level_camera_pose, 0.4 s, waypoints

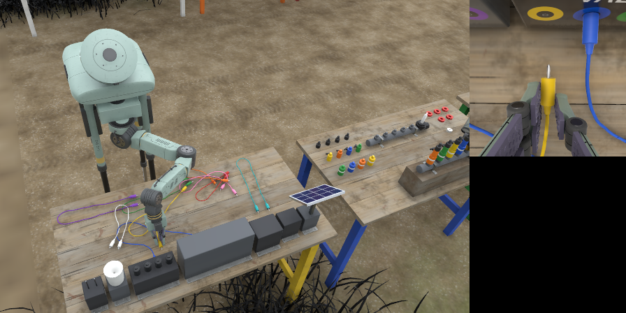R -226 1518 966, 9 98 -20, -91 0 -42, 14. Base. Camera 2399, 5 71 71, 100 -7 0
R443879491509598480409500458014 B500500500

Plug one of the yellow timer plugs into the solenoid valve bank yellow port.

R447879485509598480410500457000
